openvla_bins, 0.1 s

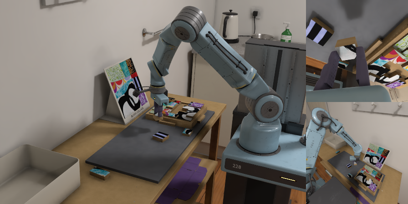R 16 38 1664, -3 93 37, -37 -36 86, 32. Camera 757, 3 -93 -37

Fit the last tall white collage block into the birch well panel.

134 126 134 129 98 116 81
